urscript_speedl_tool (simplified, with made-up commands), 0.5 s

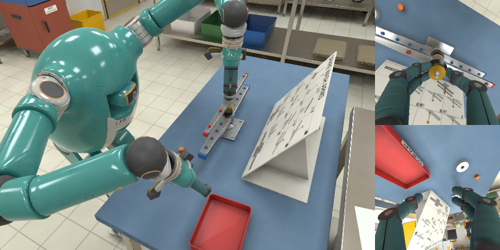R 1 534 413, 37 82 44, -65 -11 75, 57, tips 0 -38 145, 12 36 146, -12 36 146. L 121 482 741, 1 100 1, 12 -1 99, 24, tips 0 22 146, 12 -19 146, -12 -20 147. Base. Camera 663, -2 66 76, 100 4 0

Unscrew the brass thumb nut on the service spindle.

right: speedl(in_tool([0.000, 0.000, 0.000, 0.00, 0.00, 0.00]), a=5)
right: rq_move(138)
right: set_thumb([0.000, 0.000, 0.000])
right: set_index([0.000, 0.000, 0.000])
right: set_middle([0.000, 0.000, 0.000])
left: speedl(in_tool([0.000, 0.000, 0.001, 0.00, 0.01, 0.18]), a=5)
left: rq_move(191)
left: set_thumb([0.000, 0.033, 0.009])
left: set_index([0.000, -0.020, 0.004])
left: set_middle([0.000, -0.031, 0.008])
set_base([0.000, 0.000, 0.000])
